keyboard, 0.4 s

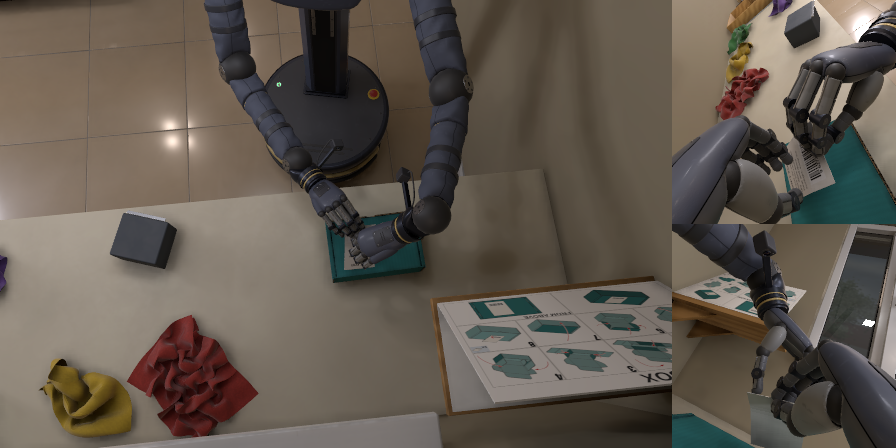R 54 1120 277, 62 39 -68, 14 -91 -39, 0, tips 15 40 123, 20 52 124, 4 52 126, -12 57 121, -27 50 109. L 81 1115 232, 0 100 0, 95 0 30, 28, tips 15 -25 124, 21 -68 126, 4 -68 126, -13 -69 122, -28 -71 109. Base. Camera 1279, 0 97 24, 100 0 0

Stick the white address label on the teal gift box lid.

R> d16 f2 s2 thumb 0 -4 2 index 0 2 1 ring 0 1 0 L> x1
